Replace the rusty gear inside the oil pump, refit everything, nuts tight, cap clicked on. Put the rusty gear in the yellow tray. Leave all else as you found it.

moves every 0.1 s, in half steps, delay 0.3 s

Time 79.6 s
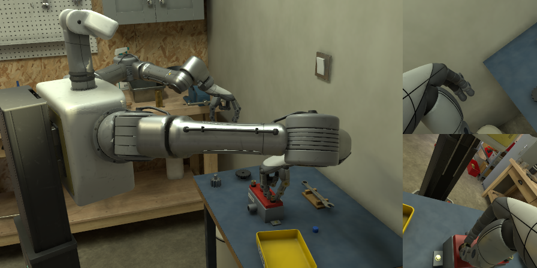C521 R549646505500600500403500524000t517540634i517562635m507547576r489543567e551569426 L517622606500600500404500473067t512491634i526408636m506407636r489456571e418578649

R497496497t504534483m500500497r500501497
Rt504534483m500500497
Rt504534483m500500497r500501498
Rt504534483m500501497r500501499
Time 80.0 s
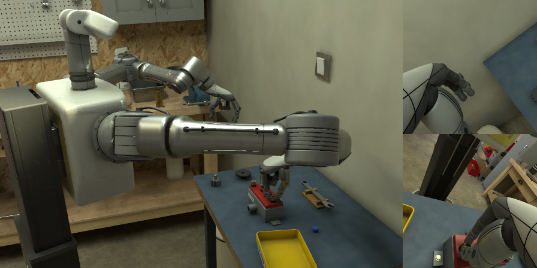C521 R549646505500600500403500525000t517540634i517562635m507547572r489545563e551569426 L517622606500600500404500473067t512491634i526408636m506407636r489456571e418578649

Rt504534483r500501499
R498496499500490500500t504534483
R498496499500472500500t504534483
R497496497500448500500t504534483
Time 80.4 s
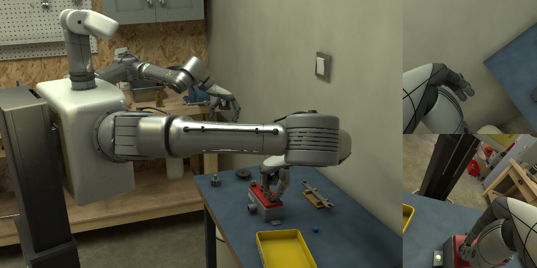C521 R549646505500600500403500524000t517540634i517562635m507548569r489546561e551569426 L517622606500600500404500473067t512491634i526408636m506407636r489456571e418578649

R497496497500424500500t504534483
R498496499498408499500t504534483e521500581
R498496499498402499500t504534483
R497496497498402499500t504534484
